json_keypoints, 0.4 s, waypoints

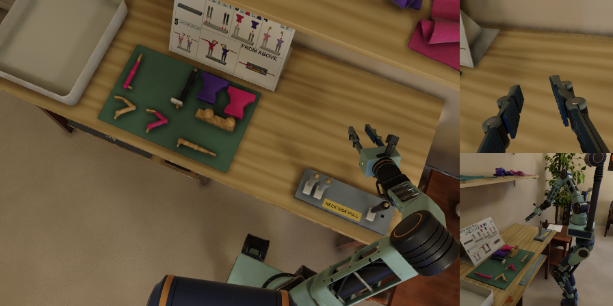R 585 -35 185, 66 40 -63, 52 -86 0, 40. Base. Camera 31 165 1481, 25 11 -96, 40 -92 0
{"arm": {"points": [505.7, -82.9, 260.9, 569.9, -8.9, 185.3, 601.0, -60.6, 185.2]}, "base": [0.0, 0.0, 0.000]}

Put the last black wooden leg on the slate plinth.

{"arm": {"points": [505.9, -82.6, 260.8, 570.0, -8.7, 185.1, 601.1, -60.4, 185.0]}, "base": [18.0, 63.6, -0.001]}
